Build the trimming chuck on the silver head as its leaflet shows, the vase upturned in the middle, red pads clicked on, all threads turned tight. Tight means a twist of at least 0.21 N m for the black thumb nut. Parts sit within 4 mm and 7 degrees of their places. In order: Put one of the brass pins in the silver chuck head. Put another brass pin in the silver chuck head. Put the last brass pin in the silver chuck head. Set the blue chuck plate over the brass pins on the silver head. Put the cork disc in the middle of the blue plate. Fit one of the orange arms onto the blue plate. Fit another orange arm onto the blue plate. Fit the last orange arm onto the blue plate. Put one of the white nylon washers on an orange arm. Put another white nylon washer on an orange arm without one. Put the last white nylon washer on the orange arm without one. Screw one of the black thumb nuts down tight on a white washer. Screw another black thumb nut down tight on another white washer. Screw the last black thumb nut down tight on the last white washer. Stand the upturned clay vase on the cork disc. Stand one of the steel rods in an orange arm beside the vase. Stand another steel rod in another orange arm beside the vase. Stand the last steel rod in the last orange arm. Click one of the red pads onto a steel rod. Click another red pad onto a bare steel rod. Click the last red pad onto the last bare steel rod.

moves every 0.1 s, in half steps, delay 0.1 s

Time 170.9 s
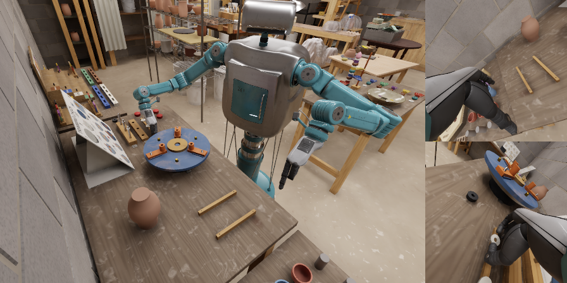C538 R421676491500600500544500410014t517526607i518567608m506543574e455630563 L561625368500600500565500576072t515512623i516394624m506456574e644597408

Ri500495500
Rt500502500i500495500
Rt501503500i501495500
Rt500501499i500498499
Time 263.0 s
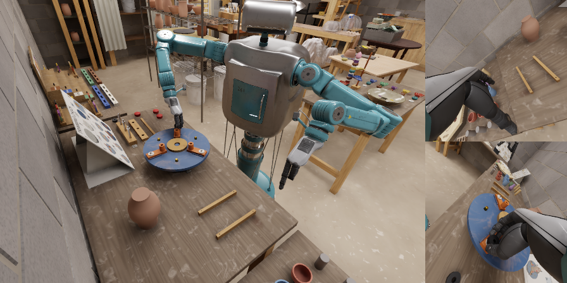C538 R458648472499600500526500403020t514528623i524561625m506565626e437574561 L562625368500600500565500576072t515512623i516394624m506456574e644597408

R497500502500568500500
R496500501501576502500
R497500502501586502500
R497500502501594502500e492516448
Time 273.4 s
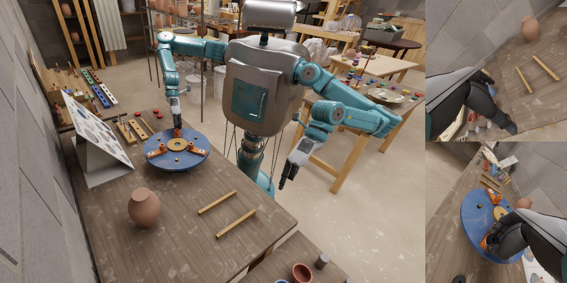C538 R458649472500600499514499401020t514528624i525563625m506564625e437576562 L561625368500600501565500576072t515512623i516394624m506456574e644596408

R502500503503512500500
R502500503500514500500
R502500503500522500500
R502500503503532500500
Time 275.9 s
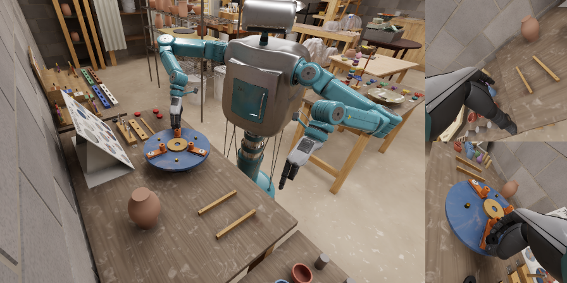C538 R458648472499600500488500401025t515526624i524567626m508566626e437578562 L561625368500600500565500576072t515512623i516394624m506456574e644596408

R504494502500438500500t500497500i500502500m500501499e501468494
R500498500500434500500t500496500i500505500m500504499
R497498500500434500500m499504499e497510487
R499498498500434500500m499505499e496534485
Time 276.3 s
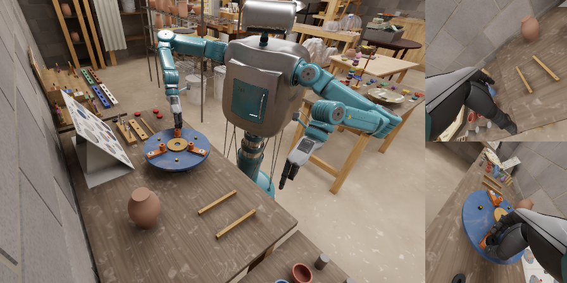C538 R458647473499600501531501405031t515523624i524570626m507569625e436574561 L561625368500600500565500576072t515512623i516394624m506456574e644597408

R500500500500426500500m499504500e495542474
R502500499500412500500
R502502499502400499500m500499501
R502500499502396499500
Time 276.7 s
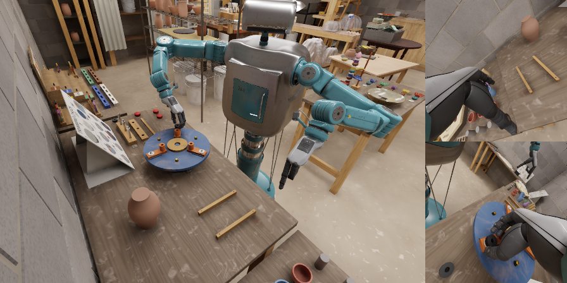C538 R458647473499600500578501437036t515522624i524572626m506573625e435582552 L561625368500600500565500576072t515512623i516394624m506456574e644597408

R501500502500396500500e503510414
R500500500500396500500
R500500500501402502500
R500500500501420502500e513496426
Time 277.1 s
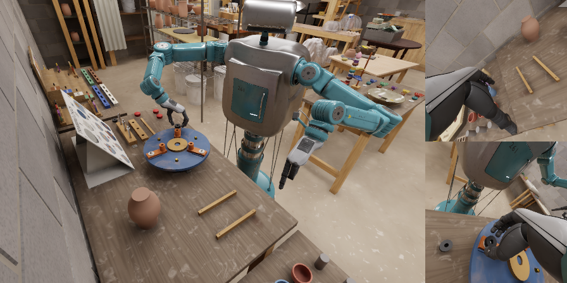C538 R458646472500600499600500508035t515522624i524572626m506572625e437584533 L562625368500600500565500576072t515512623i516394624m506456574e644596408

R498500501501444502500
R498500501501472502500
hold
hold
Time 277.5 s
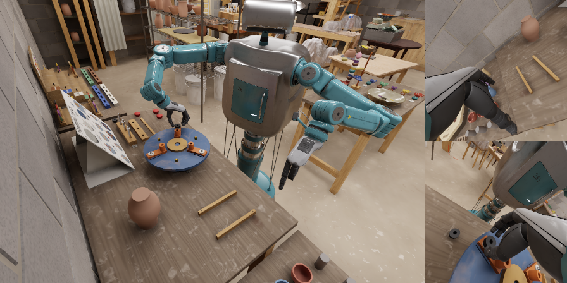C538 R458646473500600500591500541035t515522624i524572626m506572625e438583527 L562625368500600500565500576072t515512623i516394624m506456574e644596408

hold
R499506498501502502500t500504501i499494500m500495500
R499510498501506502500
R499510498500516500500t500504500i500493500m500495500
R500504500500532500500t500501500i500493500m500495500
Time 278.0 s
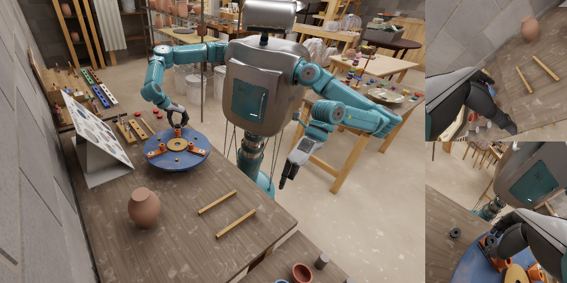C538 R458648472499600501593500538028t515524625i524567626m506568625e438584528 L561625368500600500565500576072t515512623i516394624m506456574e644596408

R500500500498556501500i500494500m500495500
R498500501498578501500i500499500m500495500e487496574
R498500501497594500500t501506499i499495499m500498499
R497500500499604498500t501517496i499491497m500493497e492490590
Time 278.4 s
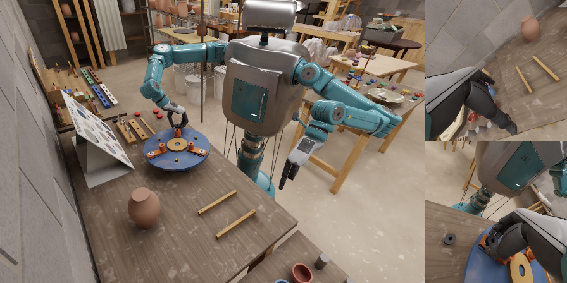C538 R458648472499600500600501493025t515524625i524563626m507565626e436584541 L562625368500600500565500576072t515512623i516394624m506456574e645596408

R498502501499608498500t502525492i498487495m499489494
R497500500498606501500t505527491i497486495m499486494
R497500500498594501500e505478565
R499500498497584500500t508525492
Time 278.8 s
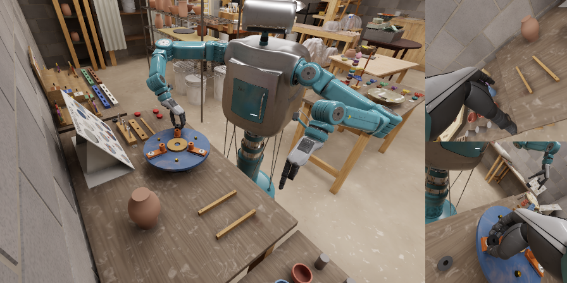C538 R458648473499600501568502427020t511527624i524560625m506565625e436580557 L562625368500600500565500576072t515512623i516394624m506456574e644596408

R497498500497572500500i498489496m499484493
R497498500497552500500i498490496
R497500500500536500500
R498500501500492500500t510525492i498491497
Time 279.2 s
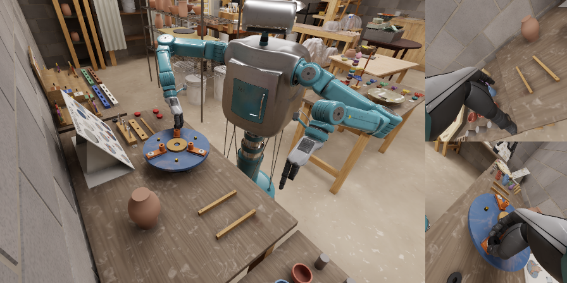C538 R459648472500600500530500405019t510528624i524558625m507566626e437578562 L562625368500600500565500576072t515512623i516394624m506456574e644596408

hold
hold
hold
hold
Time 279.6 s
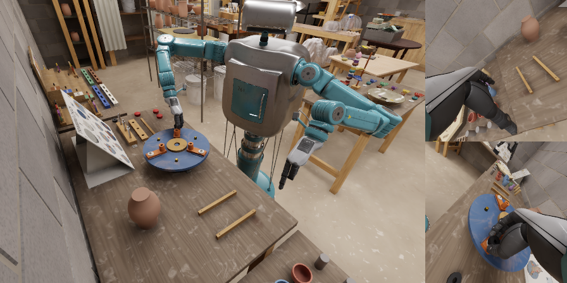C538 R459648473500600500537500407019t512528624i524559625m506566626e436578562 L562625368500600500565500576072t515512623i516394624m506456574e644596408

R500500500500498500500t506516496i498494498m499489496
R498498501500494500500t501504499i500499499m500497499
R497494500500482500500t500499500i500501500m500501500
R494488499500468500500t500499500i500501500m500501500
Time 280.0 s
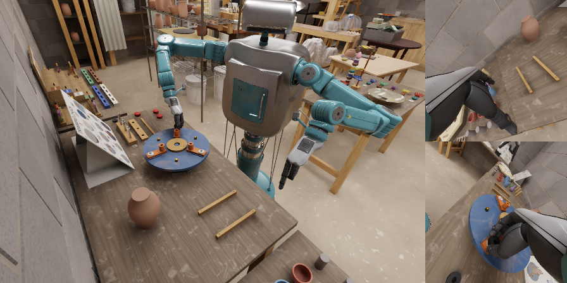C538 R458648473500600500543500410022t512527624i525561625m506567626e436579561 L561625368500600500565500576072t515512623i516394624m506456574e644597408

R494490499500450500500t500498500i500501500m500501500
R497494500500434500500t500498500i500501500m500502500
R500498500502420499500t500494500i500508499m500506499
R500500500502414499500t501495500i500510499m500505499
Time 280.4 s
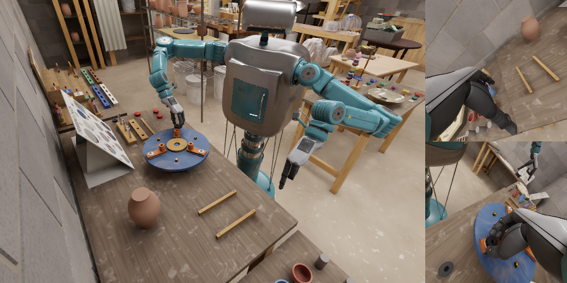C538 R458647473500600501578501437028t513524624i525564625m506570626e435581554 L561625368500600500565500576072t515512623i516394624m506456574e644596408

R502500499500412500500t502498500i499508500m500502500e499506427
R502500499500412500500i499503500m500499500
R500500500500412500500
R500502500500416500500e511502423
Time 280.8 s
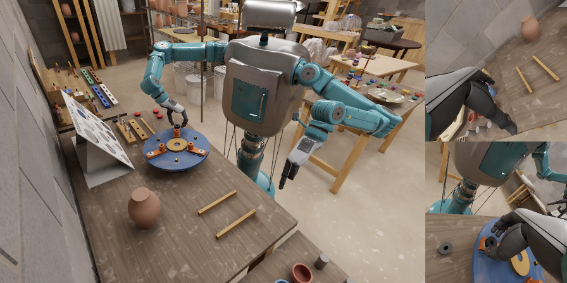C538 R458646473500600500600500496035t514522624i524572625m506572626e436583538 L562625368500600500565500576072t515512623i516394624m506456574e644597408

R499500498501430502500t501500500
R499500498501444502500
R502510499501454502500
R502516499501462502500
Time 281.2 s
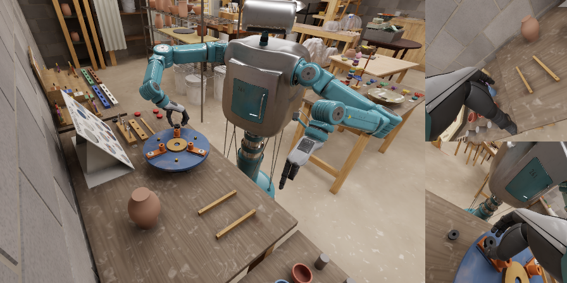C538 R458647472500600500592500540035t515522624i524572625m506572625e438584527 L562625368500600500565500576072t515512623i516394624m506456574e644597408

R500512497500478500500
R500506500500492500500t500501500
R500502500
hold
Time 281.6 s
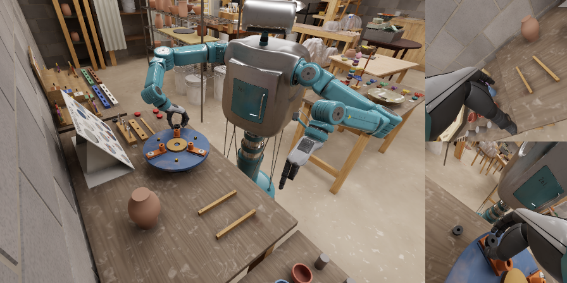C538 R458649472500600501587500549035t515521624i524572625m506572625e439585524 L561625368500600500565500576072t515512623i516394624m506456574e644596408

hold
R499500498498500501500t499500500i500496500m500495500
R496498498t500499500
R496498498i500496500m500495500
Ri500496500m500495500
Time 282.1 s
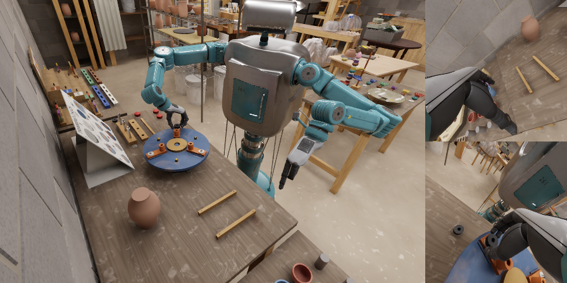C538 R457648472500600500587500549031t515521624i524568625m506567625e439584524 L561625368500600500565500576072t515512623i516394624m506456574e644596408

Ri500496500m500495500
Ri500496500m500494500
Rt500501500i500496500m500500499
Rt500509499i499498499m500496498
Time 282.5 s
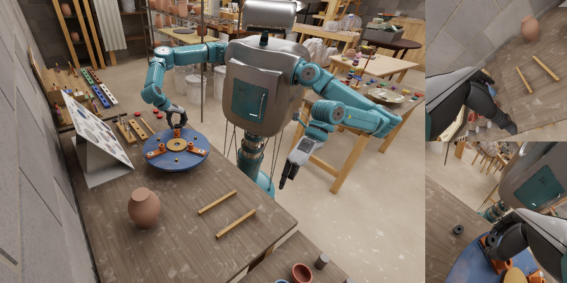C538 R458648472500600500587500549028t515521624i524564625m506564626e439584524 L562625368500600500565500576072t515512623i516394624m506456574e644596408

Rt502520495i499493497m499491495
Rt503530490i498487495m499485493
R499500498500504500500t503531489i498485495m499484493
R500500500500516500500t503530489i497484495m500483493
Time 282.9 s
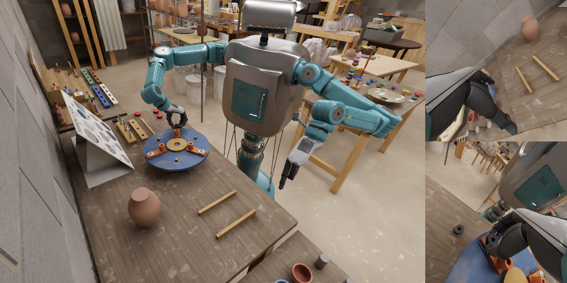C538 R457649472500600500588500548021t516527623i524564625m506562624e439584524 L561625368500600500565500576072t515512623i516394624m506456574e644596408

R500500500500528500500i497483495e493494521
R500500500500534500500t503530488
R499500498500538500500t504531488m498483492
R499500498500538500500
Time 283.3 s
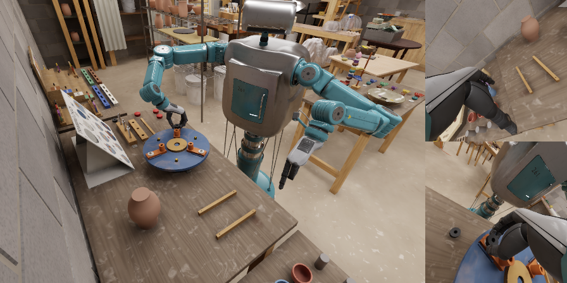C538 R457649472499600500596500527020t511527624i524562625m507563625e437584529 L562625368500600500565500576072t515512623i516394624m506456574e644597408

R499500498497538500500t508531488m498482491
R499500498497538500500
R498500497500536500500t513531488i498486494
R498500497500528500500e496494518
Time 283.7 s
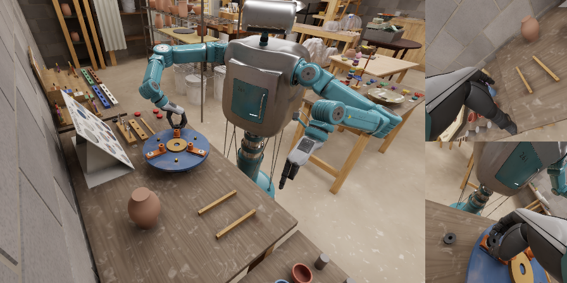C538 R457649472500600500600500501019t507528623i524561625m505563625e436585536 L562625368500600500565500576072t515512623i516394624m506456574e644597408

R498500497500520500500
R499500498498516501500t515531488m500481491
R500500500500496500500
Rt517531488
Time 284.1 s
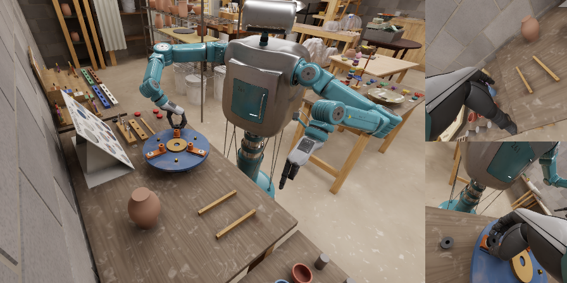C538 R458649472500600500600500494019t508527623i525560624m507563625e436584537 L562625368500600500565500576072t515512623i516394624m506456574e644597408

hold
hold
hold
Rt510518495i497492498m499489496
Rt501502500i500499500m500499500
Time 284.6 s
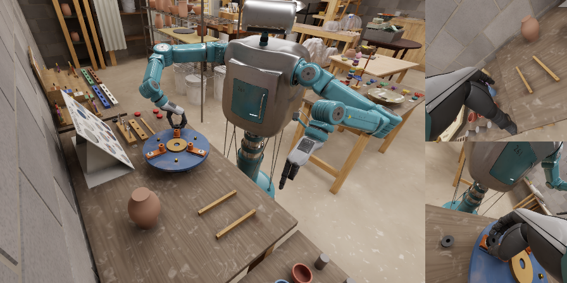C538 R458649472500600500600500497020t509527623i525561625m507563625e436584537 L562625368500600500565500576072t515512623i516394624m506456574e644597408

Rt500499500i500501500m500501500
Rt501499500i500501500m500501500
Rt501498500i500502500m500501500
Rt501498500i500503500m500502500
Rt503495500i500508500m500507499
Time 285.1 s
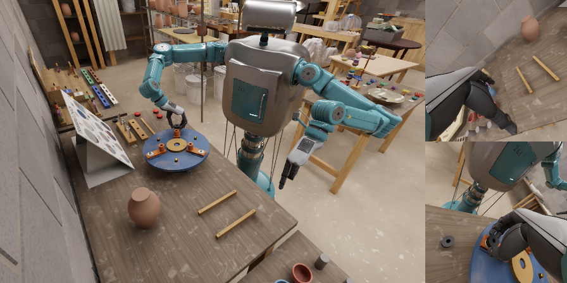C538 R457649472500600500600500496025t509524624i525563625m507566626e436584537 L561625368500600500565500576072t515512623i516394624m506456574e644597408

Rt504497500i499508500m500507499
Rt504499501m500504500
Rt503501500
Rt502501500
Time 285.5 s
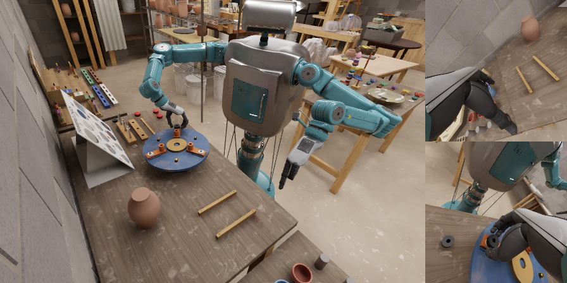C538 R457649472500600500600500496036t513521624i524571625m507572625e436584537 L561625368500600500565500576072t515512623i516394624m506456574e644597408

hold
hold
R498490501
R497478502500502500500t501500501
R491468507500506500500
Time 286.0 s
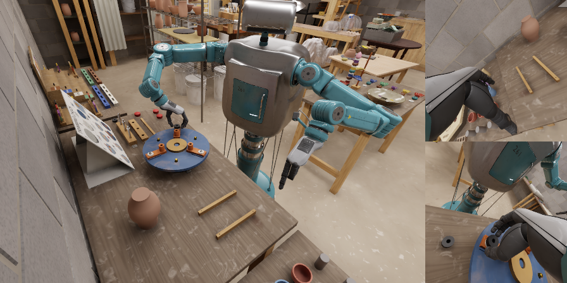C538 R457646472500600500600500496035t514522624i524572625m507572626e436583538 L561625368500600500565500576072t515512623i516394624m506456574e644597408

R480466516500514500500
R467472526500522500500
R456478535500530500500
R449488542500536500500
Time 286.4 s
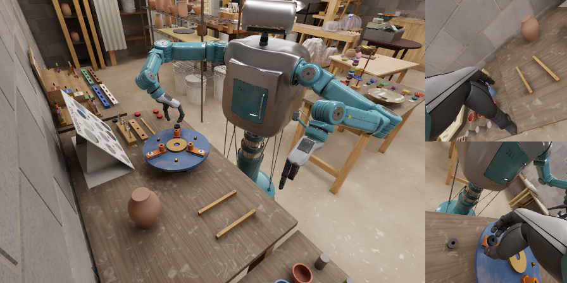C538 R451640477500600500598500481035t515522625i524572625m507572626e435581547 L561625368500600500565500576072t515512623i516394624m506456574e644597408

R446494545500538500500e503492569
R445496546500538500500
R445496543500538500500
R445498543500538500500
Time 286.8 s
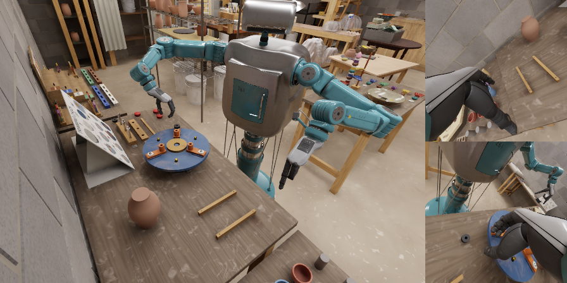C538 R439639487500600500589500454035t515522625i524572625m507572626e436580561 L562625368500600500565500576072t515512623i516394624m506456574e644596408

R443496544500538500500
R443496544500538500500
R446496545500538500500
R445498543500538500500
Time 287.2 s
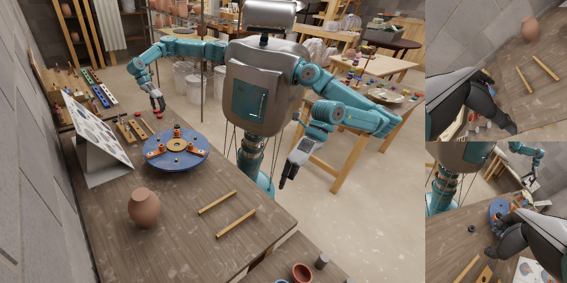C538 R427638496500600500573500431035t515522625i524572625m507572626e439581572 L561625368500600500565500576072t515512623i516394624m506456574e644596408

R447500542500536500500
R456504535500530500500
R468508528500522500500
R480512516501514502500
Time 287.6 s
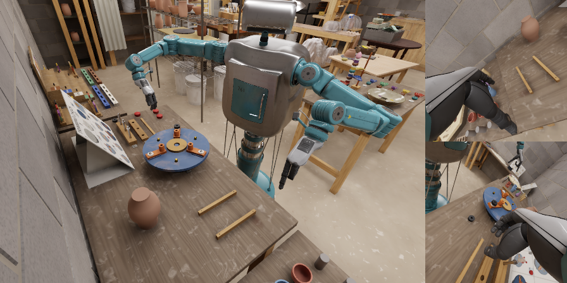C538 R418639504501600500556499417035t515522625i524572625m507572626e442581579 L561625368500600500565500576072t515512623i516394624m506456574e644596408

R491510507
R497506502500502500500
hold
hold
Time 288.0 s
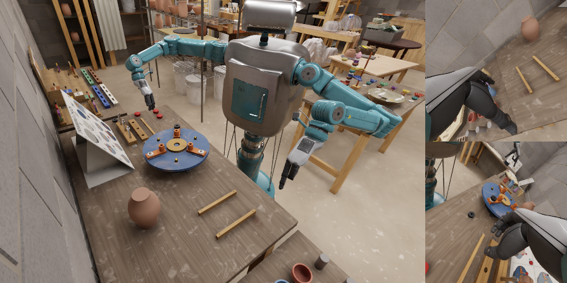C538 R417641505500600500553500415035t515522625i524572625m507572626e442582579 L561625368500600500565500576072t515512623i516394624m506456574e644597408

hold
B504499500
B517497501
B532495502
B544494503
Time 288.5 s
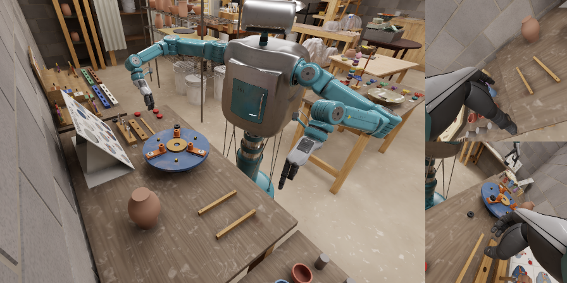C538 R414640502500600500553500415035t515522625i524572625m507572626e437582575 L559624366500600500565500576072t515512623i516394624m506456574e639596404

B547493503
B541493503
B527495502
B511499500
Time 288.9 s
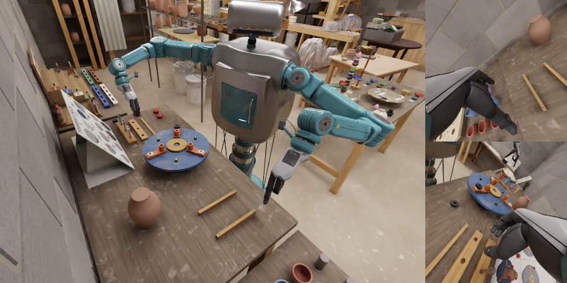C538 R398641488500600500554500416035t515522625i524572625m507572626e422582562 L545625352500600501565499576072t515512623i516394624m506456574e627597393

hold
hold
hold
hold
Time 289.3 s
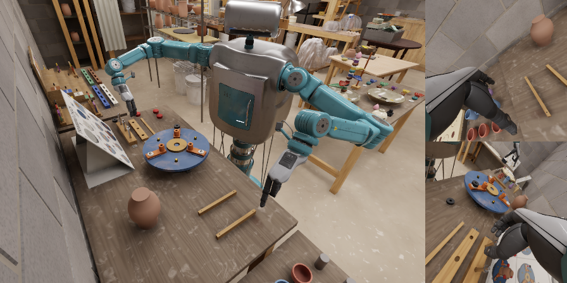C538 R398640487500600500554500416035t515522625i524572625m507572626e423582562 L544625352500600500565500576072t515512623i516394624m506456574e627597393

hold
hold
R490500500500504500500t500497500i499503501m499503500
R477500503500510500500t500492500i499508501m499508500
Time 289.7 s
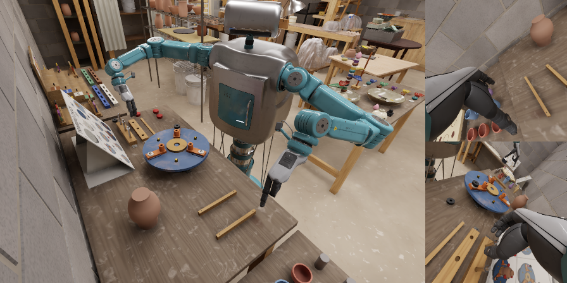C538 R398641487500600500554500416035t515522625i524572625m507572626e423582562 L544625352500600500565500576072t515512623i516394624m506456574e627597393

R458498505500520500500t500490499i500510500m500510499
R441498506500528500500m500507500
R424498507500534500500t500496500
R415500508500538500500i500501500m500501500
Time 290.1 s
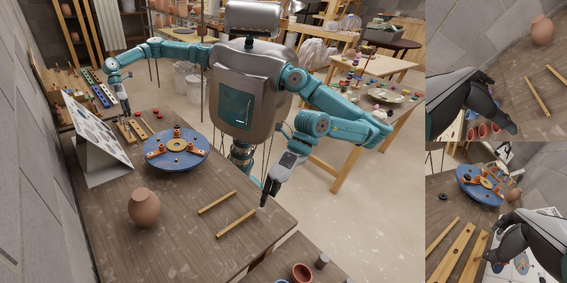C538 R388640488501600500540500408054t515513624i524582625m506582625e422582560 L544625352500600500565500576072t515512623i516394624m506456574e627597393

R415500511501540502500
R420504517501540502500
R431514532500540503500
R444528549500540503500
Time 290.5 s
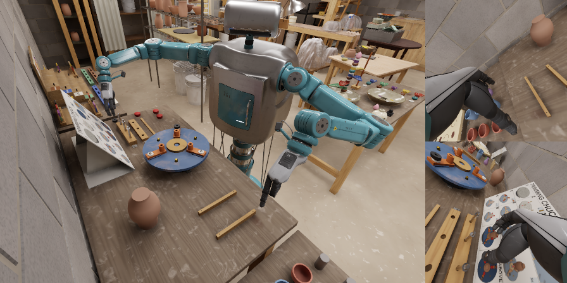C538 R370641491501600500512500401056t515511625i524582625m506582625e420583557 L544625352500600500565500576072t515512623i516394624m506456574e627597393

R456540567501540502500
R468548579500540500500
R473552582500538500500
R476554580501538502500
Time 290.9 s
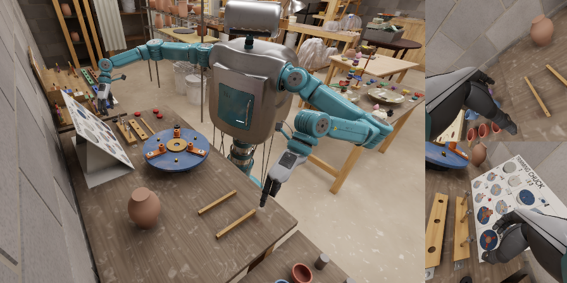C538 R362650506501600500483500402056t515512625i524582625m506582625e424585564 L544625352500600500565500576072t515512623i516394624m506456574e627597393

R480552569501532502500
R485544552498524501500
R489530531498514501500
R494518515500508500500
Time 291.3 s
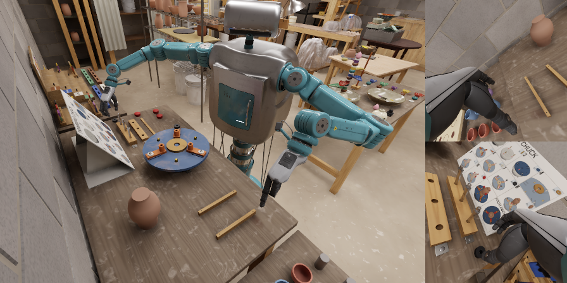C538 R358660519500600500462500407056t515512625i524582625m506582625e426586568 L544625352500600500565500576072t515512623i516394624m506456574e627597393

R499510506
R500506503
hold
R500502500
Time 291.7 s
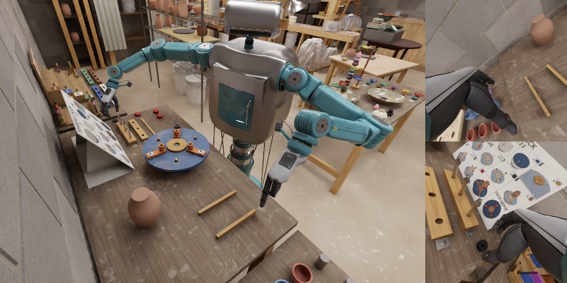C538 R357662520500600500460500408056t515512625i524582625m506582625e426587567 L544625352500600500565500576072t515512623i516394624m506456574e627597393

hold
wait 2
R500508500t500505500i500495500m500495500
R502516499
R502528499501500502500t500505500i500495500m500495500
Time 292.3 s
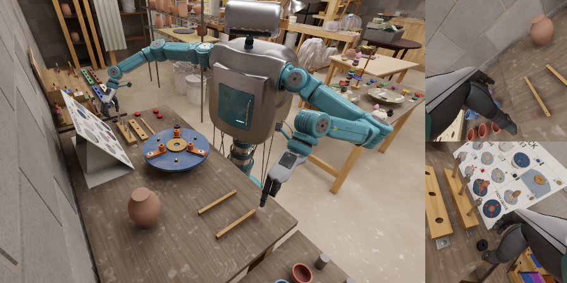C538 R358663520500600500460500408051t515514625i524580625m506580625e425587567 L544625352500600500565500576072t515512623i516394624m506456574e627597393

R500536500t500504500i500495500m500495500
R500540500t500504500i500495500m500495500e494506482
R500536500t500504500i500495500m500495500e494508482
R498524501t500505500i500495500m500495500
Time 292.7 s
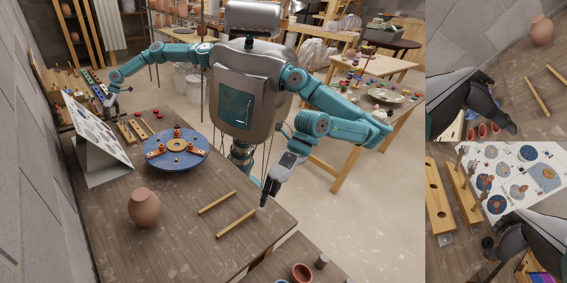C538 R358670520499600500460500408040t515519625i524573625m506573625e424589564 L544625352500600500565500576072t515512623i516394624m506456574e627596393

R501520502t500505500i500495500m500495500
Rt500505500i500495500m500495500
Rt500505500i500495500m500495500
Rt500505500i500495500m500495500
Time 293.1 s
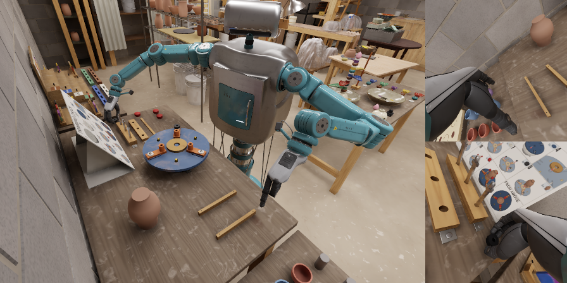C538 R358673520500600500460500408028t515524625i524567625m506567625e424591563 L544625352500600500565500576072t515512623i516394624m506456574e627596393

R500500500t500506500i500495500m500495500
Rt500503499i500499500m500499500
Rt500508498i499497499m500498499
Rt501513496i499495498m500495497
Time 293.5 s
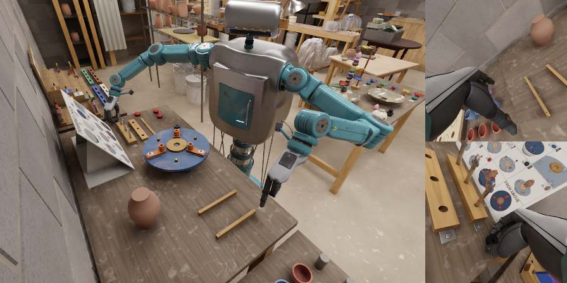C538 R358673520499600500460500408024t515526625i524565626m506565626e424591563 L544625352500600500565500576072t515512623i516394624m506456574e627596393

Rt501514496i499494498m500494497
R500498500t501514496i499492498m500493497 L502500499
R500488500 L509504493
R500474500 L519510482
